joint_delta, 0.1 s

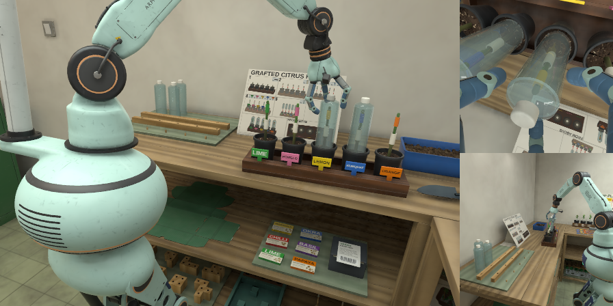R joints 49 34 86 6 37 -124, 423 -483 234, 22 -26 -94, 32 93 -18, 72, tips 0 -44 146, 38 22 146, -38 22 146. Torso joints 306. Base. Camera -596 -547 474, 86 33 -39, 36 -93 2

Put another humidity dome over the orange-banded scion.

R497467502506533487503t500499500i501501500m499501500
